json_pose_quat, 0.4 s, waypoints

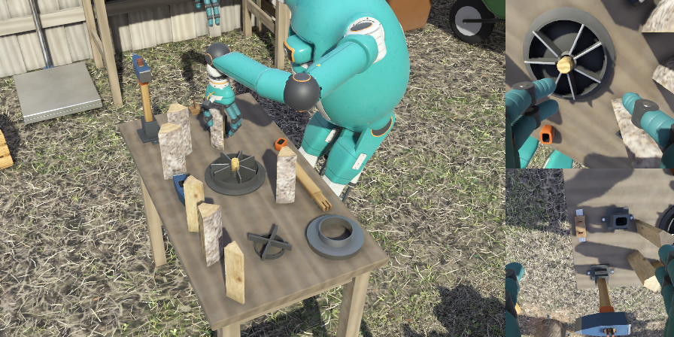R 386 -209 1112, 0 1 -100, 0 100 1, 126, tips 0 -75 146, 12 74 147, -12 74 147. L 469 117 896, 1 1 -100, 59 -81 -1, 63, tips 0 41 145, 12 -40 146, -12 -39 147. Base. Camera 944 1445 1879, -31 -71 -63, -91 40 -1
{"right": {"position": [0.386, -0.209, 1.112], "rotation": [0.002, 0.000, 1.000, 0.003], "gripper": 0.126, "thumb": [0.000, -0.075, 0.146], "index": [0.012, 0.074, 0.147], "middle": [-0.012, 0.074, 0.147]}, "left": {"position": [0.469, 0.117, 0.896], "rotation": [0.005, -0.950, -0.312, -0.006], "gripper": 0.063, "thumb": [0.000, 0.041, 0.145], "index": [0.012, -0.040, 0.146], "middle": [-0.012, -0.039, 0.147]}, "base": [0.000, 0.000, 0.000]}

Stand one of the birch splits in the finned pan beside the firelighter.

{"right": {"rotation": [0.001, 0.000, 1.000, 0.000]}, "left": {"position": [0.518, 0.030, 0.946], "rotation": [0.003, -0.989, -0.151, -0.002], "gripper": 0.064, "middle": [-0.012, -0.040, 0.147]}, "base": [0.001, -0.001, -0.001]}
